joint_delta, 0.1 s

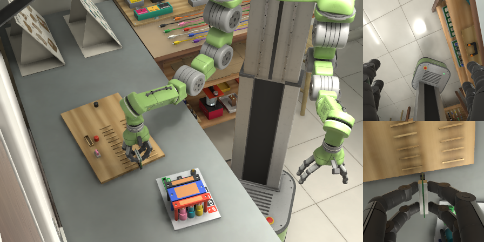R joints 22 10 58 44 57 -145 -95, 540 -387 99, 0 -1 -100, -65 76 -1, 7, tips 18 -12 145, 18 11 146, -18 12 145, -18 -11 146. L joints 11 -16 94 38 112 158 -151, 491 273 160, 0 0 -100, 31 -95 0, 126, tips 18 74 147, 18 -74 147, -18 -74 147, -18 74 147. Torso joints 796. Base. Camera 1603 145 1415, -68 -23 -70, -31 95 -1

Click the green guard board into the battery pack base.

R436494509484488522564493t500524486i500464477m500466479r500534478 L500500500501501500500500 B500500500
